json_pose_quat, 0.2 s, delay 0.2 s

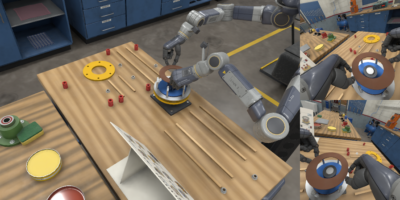R 608 -11 181, -6 37 -93, 97 24 3, 5, tips 14 32 124, 15 62 125, 7 43 74, -10 40 66, -20 35 60. L 576 137 181, 10 -36 -93, -98 -19 -3, 6, tips 14 -32 124, 15 -62 126, 6 -44 74, -10 -40 66, -19 -34 61. Base. Camera 646 995 896, 4 -72 -70, -100 -9 4
{"right": {"position": [0.608, -0.011, 0.181], "rotation": [0.140, -0.603, -0.774, -0.132], "gripper": 0.005, "thumb": [0.014, 0.032, 0.124], "index": [0.015, 0.062, 0.125], "middle": [0.007, 0.043, 0.074], "ring": [-0.010, 0.040, 0.066], "little": [-0.020, 0.035, 0.060]}, "left": {"position": [0.576, 0.137, 0.181], "rotation": [0.107, 0.755, -0.628, 0.156], "gripper": 0.006, "thumb": [0.014, -0.032, 0.124], "index": [0.015, -0.062, 0.126], "middle": [0.006, -0.044, 0.074], "ring": [-0.010, -0.040, 0.066], "little": [-0.019, -0.034, 0.061]}, "base": [0.000, 0.000, 0.000]}

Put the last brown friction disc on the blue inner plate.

{"right": {"position": [0.605, -0.007, 0.174], "rotation": [0.142, -0.600, -0.776, -0.133], "thumb": [0.015, 0.032, 0.124], "index": [0.016, 0.061, 0.125]}, "left": {"position": [0.575, 0.133, 0.175], "rotation": [0.109, 0.752, -0.631, 0.158], "gripper": 0.005, "thumb": [0.015, -0.032, 0.124], "index": [0.016, -0.061, 0.126], "ring": [-0.010, -0.041, 0.066]}}
